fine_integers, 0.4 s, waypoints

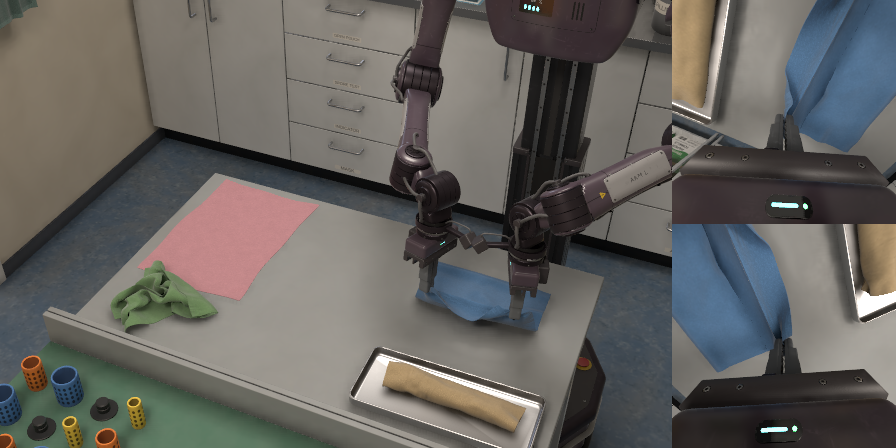R 477 -107 913, 13 0 -99, 95 -30 13, 2. L 484 72 916, 13 0 -99, -95 -29 -13, 3. Base. Camera 1700 271 2069, -71 -33 -62, -41 91 -1
47749,-10659,91344,24655,18102,1674,214,48391,7230,91631,-24580,18213,-1650,252,0,0,0

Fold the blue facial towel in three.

44675,-10721,92198,22302,20251,2022,255,45200,7422,92414,-22236,20291,-2055,0,-3,-2,0
